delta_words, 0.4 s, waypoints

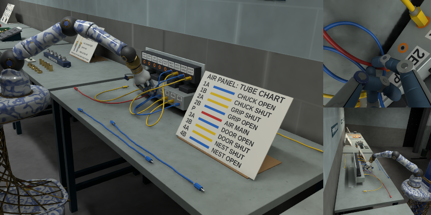R -47 535 1610, 41 86 29, 70 -51 50, 19, tips 0 28 102, 10 -9 140, -8 -9 139. Base. Camera 609, 1 36 93, 100 -2 0

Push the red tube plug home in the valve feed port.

R right 12 down 1 away 9 tipaway 0 close 12t500499499i481506493m518506493 B500500500
